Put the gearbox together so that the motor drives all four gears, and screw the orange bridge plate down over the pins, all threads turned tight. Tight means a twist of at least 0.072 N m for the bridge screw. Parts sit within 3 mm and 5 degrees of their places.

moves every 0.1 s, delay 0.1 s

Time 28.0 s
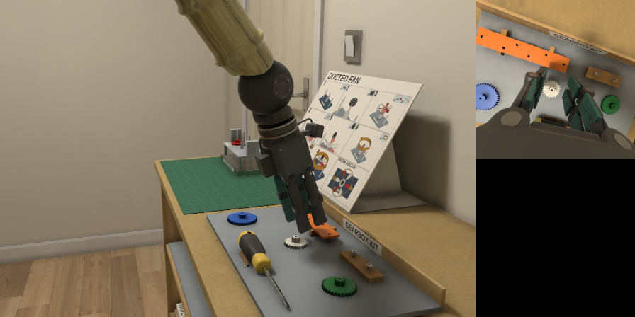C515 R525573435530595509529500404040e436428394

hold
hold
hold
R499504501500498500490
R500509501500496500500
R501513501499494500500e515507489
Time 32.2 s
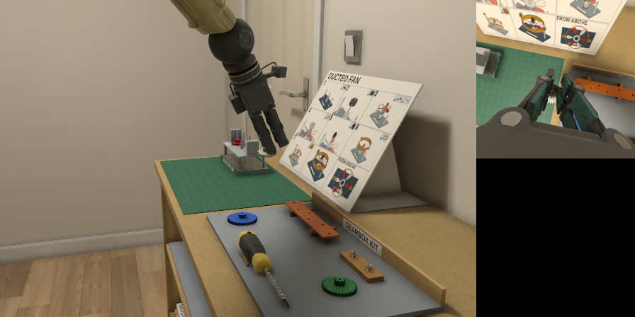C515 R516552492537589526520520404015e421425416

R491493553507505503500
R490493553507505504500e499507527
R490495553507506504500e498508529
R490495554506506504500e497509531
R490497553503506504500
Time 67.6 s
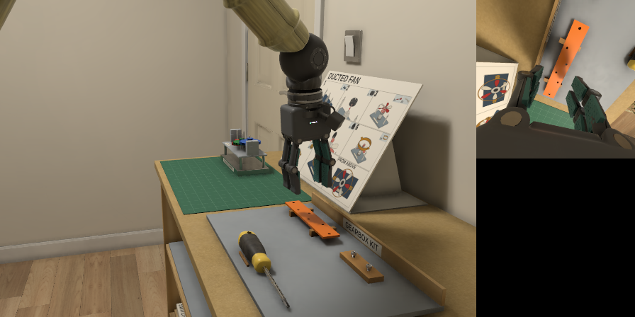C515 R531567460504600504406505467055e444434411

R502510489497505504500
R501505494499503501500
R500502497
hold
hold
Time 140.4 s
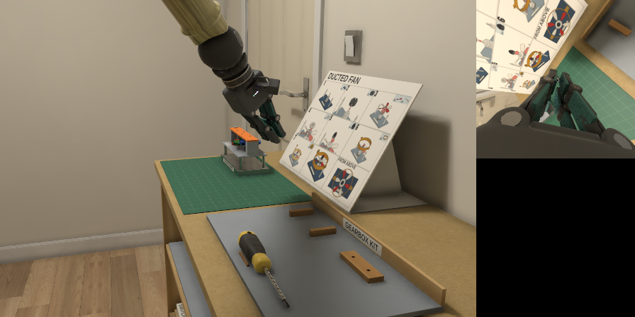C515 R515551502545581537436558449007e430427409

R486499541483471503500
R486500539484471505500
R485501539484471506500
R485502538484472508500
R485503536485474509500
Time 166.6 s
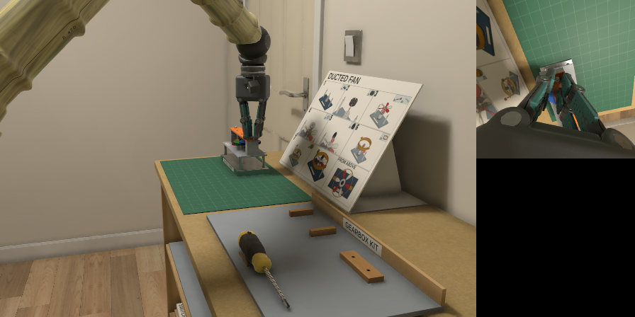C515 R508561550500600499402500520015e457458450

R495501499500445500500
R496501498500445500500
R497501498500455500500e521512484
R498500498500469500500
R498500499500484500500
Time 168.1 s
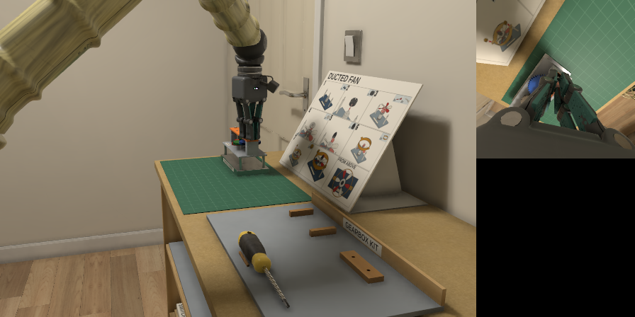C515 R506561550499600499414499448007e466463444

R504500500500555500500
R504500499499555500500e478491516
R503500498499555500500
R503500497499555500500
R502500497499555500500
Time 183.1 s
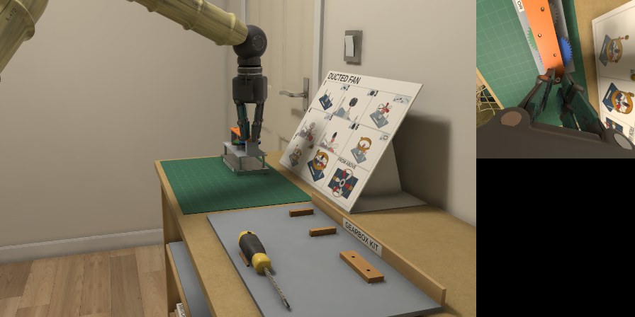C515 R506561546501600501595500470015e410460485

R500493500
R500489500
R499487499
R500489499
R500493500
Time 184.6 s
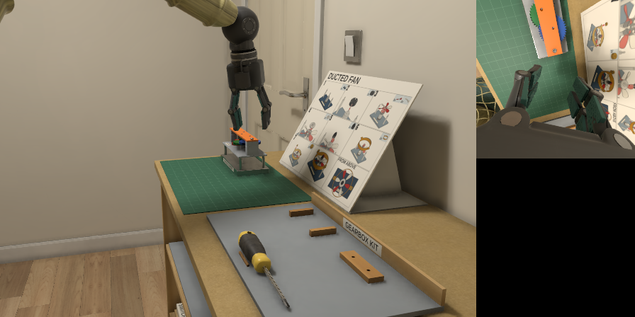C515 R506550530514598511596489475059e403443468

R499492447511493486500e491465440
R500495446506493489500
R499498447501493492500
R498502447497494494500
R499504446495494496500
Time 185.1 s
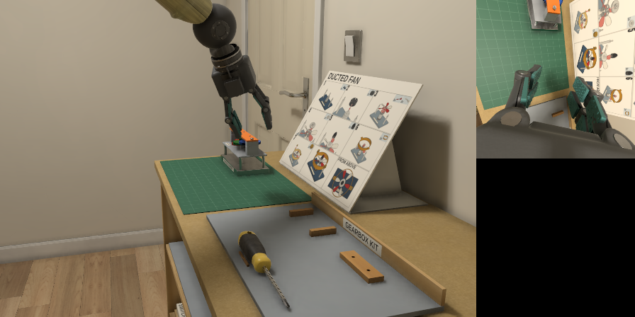C515 R506546501534589530594469485059e399426437

R499506446493494498500
R499507446492495498500
R499508446492495498500
R498510446490495498500
R499513446486495501500
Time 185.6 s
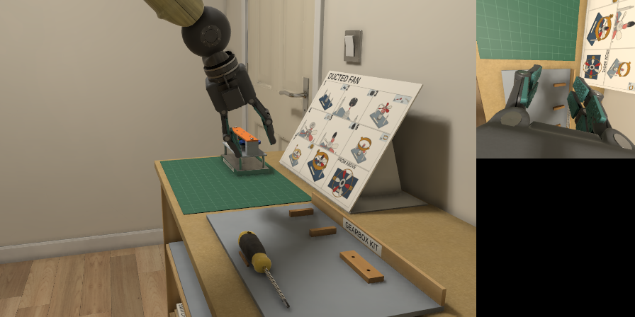C515 R505549472536590524593463499059e398421420

R499516448480496503500e492507530
R499517449473498506500e489515557
R499515450469499508500e490524575
R499514455468500508500e496530578
R499513461471500508500e503531568
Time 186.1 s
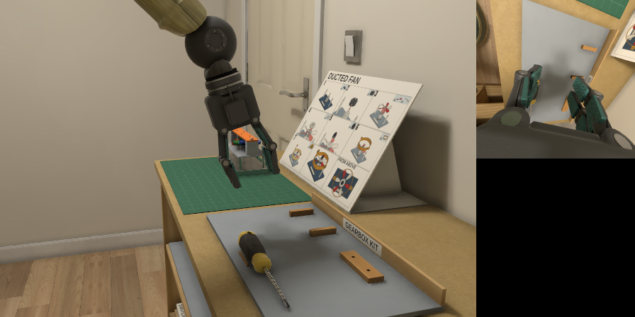C515 R504557443528596491595474519059e395425437

R500508476481501505500e504522544
hold
hold
R499499500499500500500
R500500501
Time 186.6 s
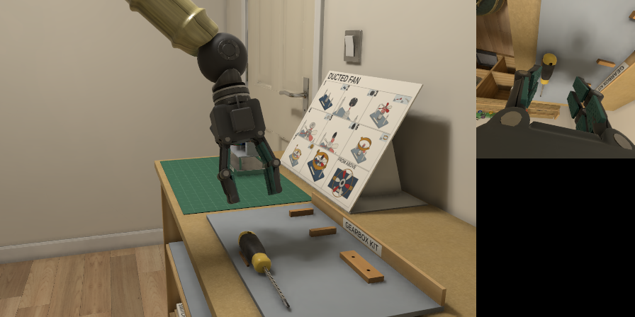C515 R503561432521591465596487524059e396434454

Re506495489
R500500500e511488475
Re514486468
Re514487467
Re515488466
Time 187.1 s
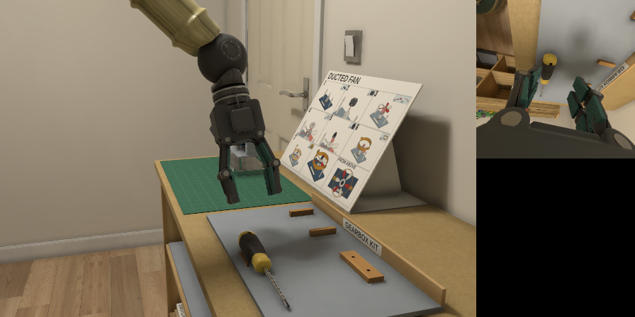C515 R503561432521591465596487524059e400430446

Re515490465
Re516491464
Re516492467
R500499501
hold
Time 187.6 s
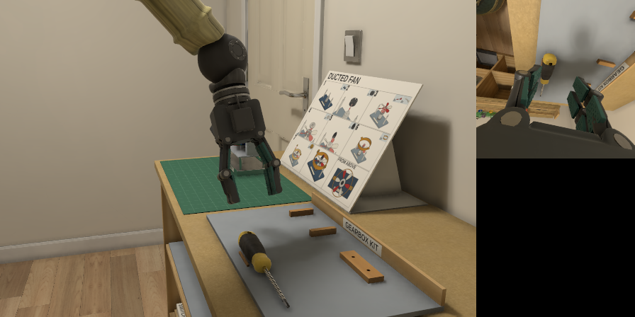C515 R503561432521591465596487524059e408425428

hold
hold
hold
R499507487492500503500e507507516
R498514475484500505500e512514533
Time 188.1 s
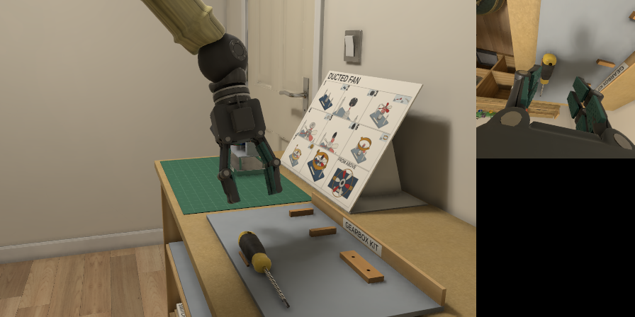C515 R503561433521591465596487524059e409424427

R500517475484500505500e513516535
R500514480489500503500e511513526
R499508486494500501500e507508516
R498505492497499500500e504504508
R499503496e502502504
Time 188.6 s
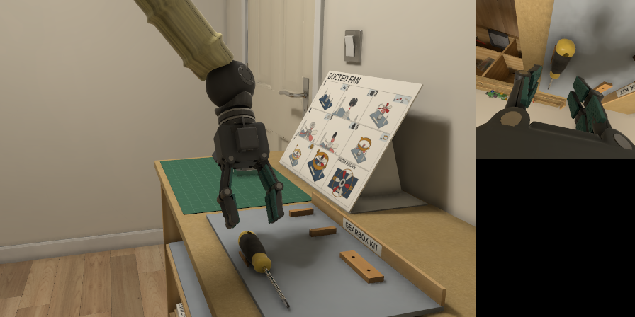C515 R503568422515583446597499526059e414430440

hold
hold
hold
hold
R500504501500501500488
R500510500
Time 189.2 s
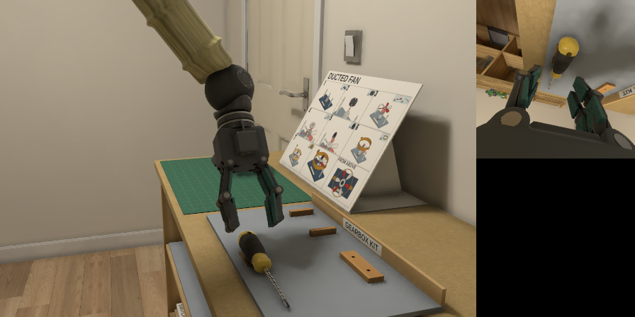C515 R503569421516582445596499527059e415431441

R500514500499501501500
R500515500
R500515500
R499513500
R499510500e506505504
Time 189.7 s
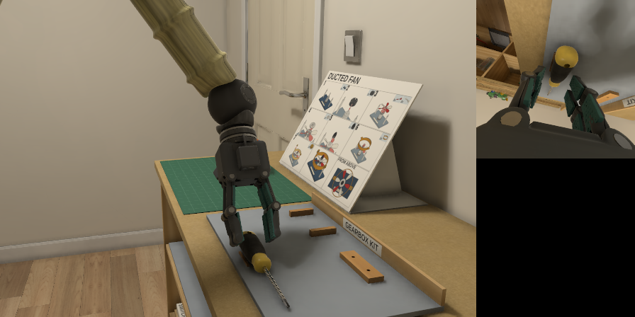C515 R503576421514582444597501525047e420435446

R499506500e504503502
R500503500e502501501
R500501500e501500500
hold
hold
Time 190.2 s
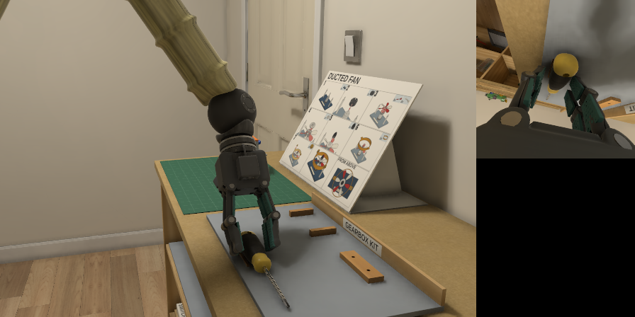C515 R503579421514582444597500525047e421436448

R499499500500500500472
hold
hold
R500500500
R500499500
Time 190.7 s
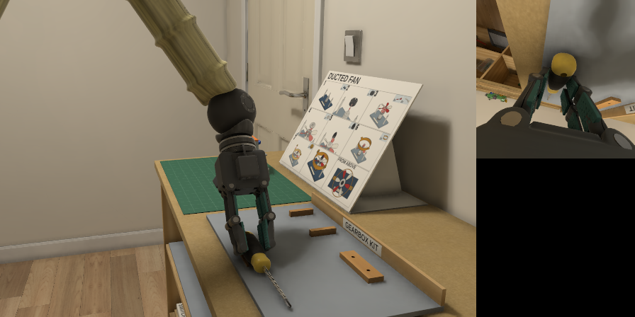C515 R503579421514582445597501525032e421436448

R500494500
R500488500
R499483500
R499481500e489491489
R500485500e492493491
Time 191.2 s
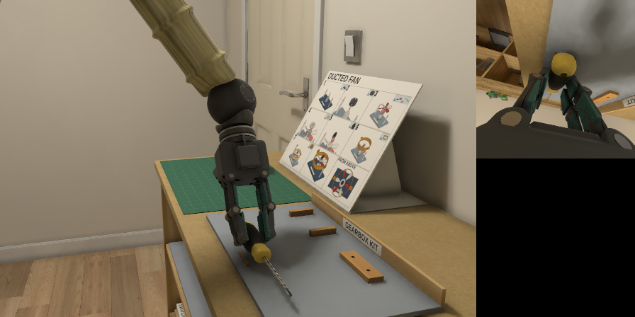C515 R503574421514582445597500525032e419434445

R500491500e495496495
R500496501e497499499
Re499500500
R500499500
hold
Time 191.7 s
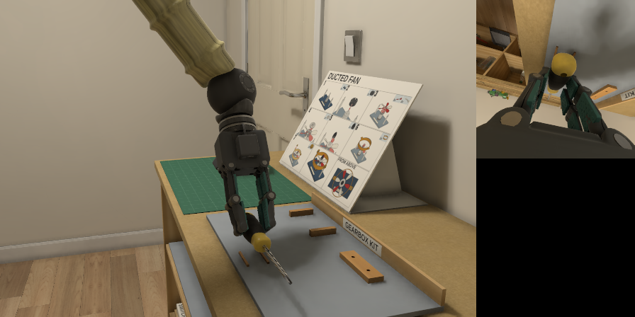C515 R503570421514582445597501525032e416432442

hold
hold
R499494505
R500488511502500501500
R501478520504499504500
R501470528507498506500e499485463
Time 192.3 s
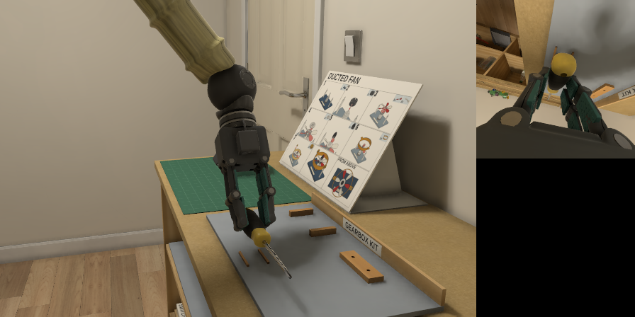C515 R503568423514583445597501525032e415431441

R501465536509497508500e502485456
R501463540510497509500e506489457
R502463543511497510500
R502464544513496511500
R502465545514496511500e520499465
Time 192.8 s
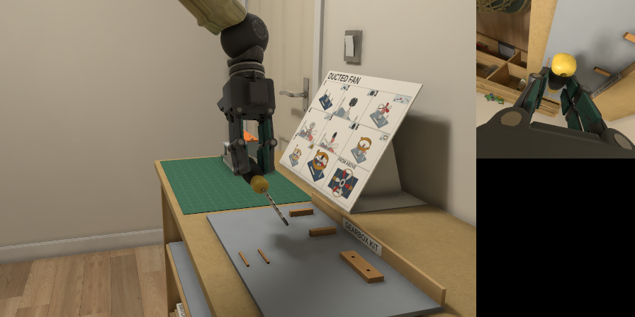C515 R504550442503592460595510531032e416425421

R502466546514496511500e524502468
R502468548515496511500e527505473
R502470550515495511500e529507478
R502471551516495511500e532510481
R502473551517495511500
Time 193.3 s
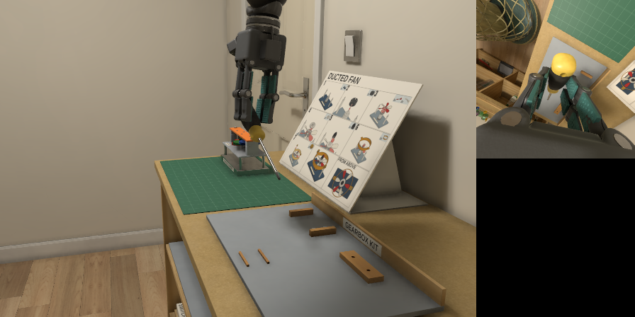C515 R505532467487598484589519543032e428426406

R502476552518495511500
R502478554519495511500
R502481555519495511500e539521494
R502483555520495510500e540523497
R502487556520496510500e539525501
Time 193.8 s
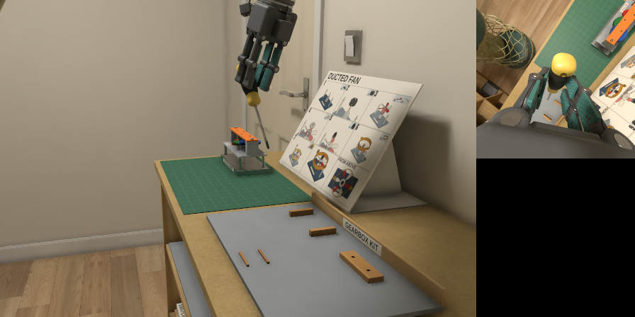C515 R506520495468594513580520557032e446434402

R502490557520496510500
R502495557520496509500
R503499556520497508500
R502503549518498507500
R502505542515498506500
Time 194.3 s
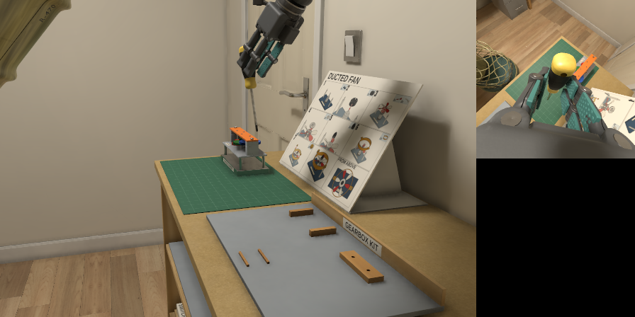C515 R508515525451578540572510569032e465448407

R501507534511499504500
R501507527508499503500
R500506517505500502500
R500504510503500501500
hold
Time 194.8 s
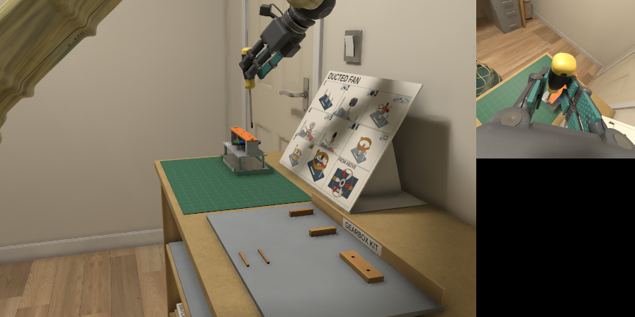C515 R509519542445566551569502572032e474458414

R499500502
hold
R499500500
hold
hold
R499499500501500500500
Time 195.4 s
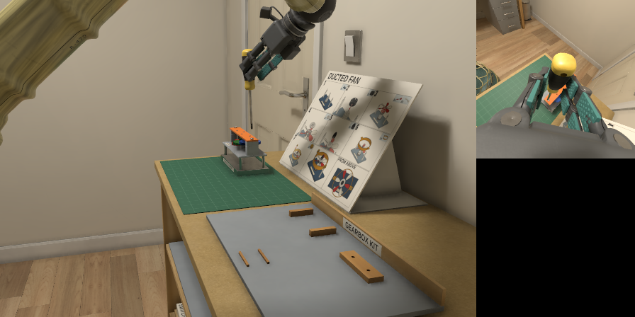C515 R509519543445565552569502572032e475459414

hold
hold
R501503501500500501500
R503507502500500502500
R504510503500500502500
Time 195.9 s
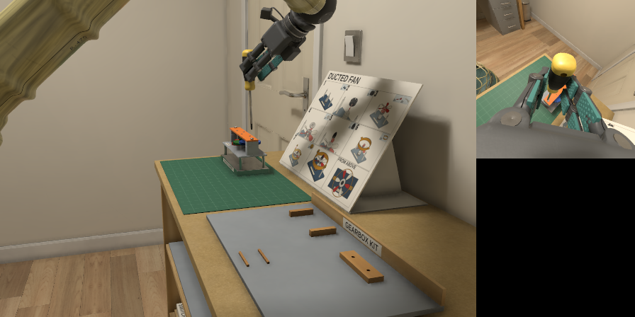C515 R509520543444564552569502572032e475459414

R503510503500500502500
R501507502
R499505501
R498505501
R499506501
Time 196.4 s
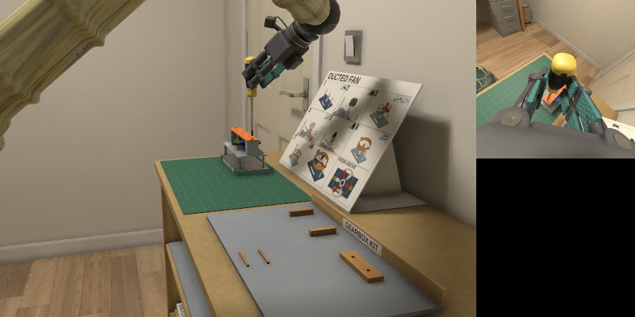C515 R510525544442563552569503572032e478462416

R499505501
R499503501
hold
R499502501
R499502500500500500500
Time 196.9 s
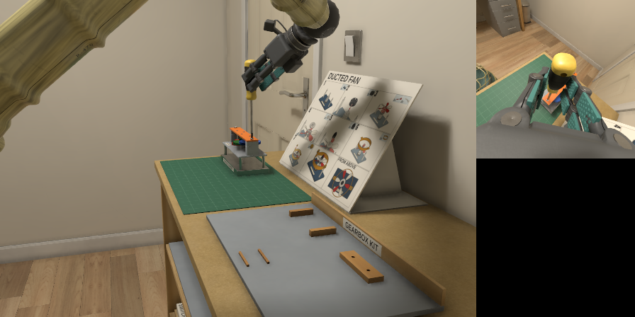C515 R510526544443563553569503572032e478463416

R499502500
R499502500500501500500
R499502500499504500500
R498502500499508500500
R498502499500512500500
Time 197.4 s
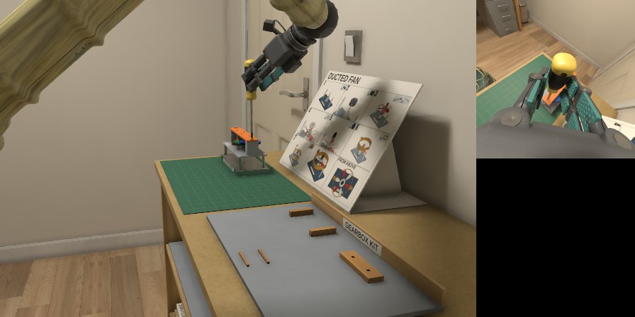C515 R510526544445562555572503569032e478462415

R498502498499514500500e493488482
R497502498499514500500
R497503499499514501500
R497503499499514501500
R497503499499515501500
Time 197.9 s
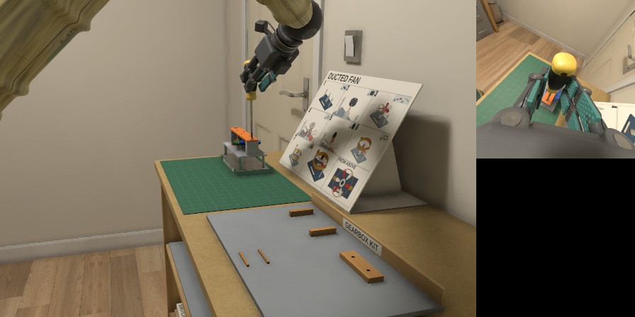C515 R509527544461562568587502549032e474456406

R497503499498515501500
R496503500498515502500
R496503500498514502500
R496503500498514502500
R496503500498515503500
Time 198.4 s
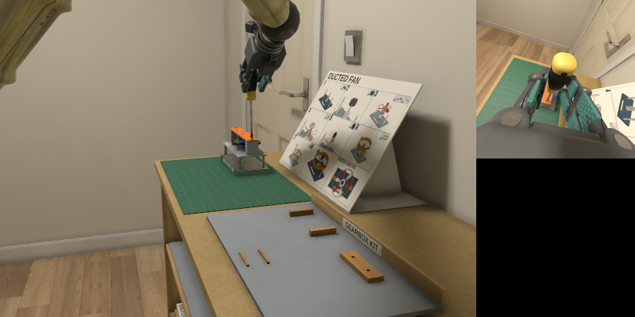C515 R508527543481561577597501524032e466448401

R496503500498514502500
R496503500498511503500
R497503500498508503500
hold
hold
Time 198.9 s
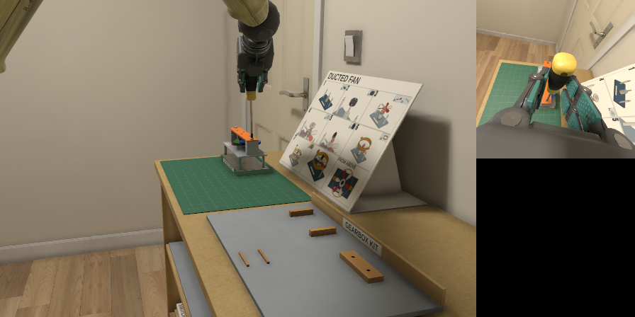C515 R507527543496561579600501504032e458442400

hold
R501499502498499503500
R503495503498497503500
R500489503499496502500
R496484502500497500500
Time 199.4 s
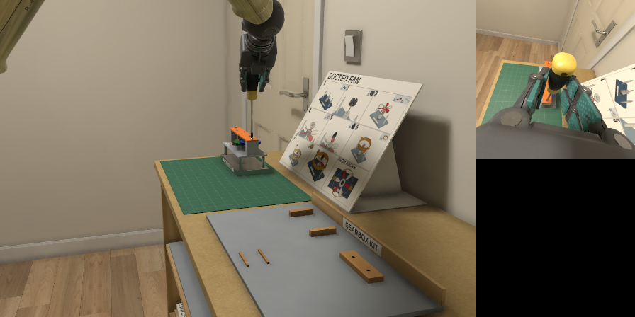C515 R508526544492563578600504507032e458441402

R495486500500499499500
R496491500
R498496500
hold
hold
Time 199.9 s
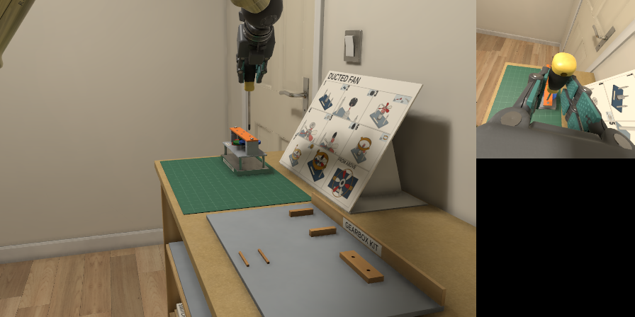C515 R506521544492563577600503508032e455439402

hold
hold
R499498506499497500500
R497497512498493499500
R495497523497487499500
R494496531496481498500
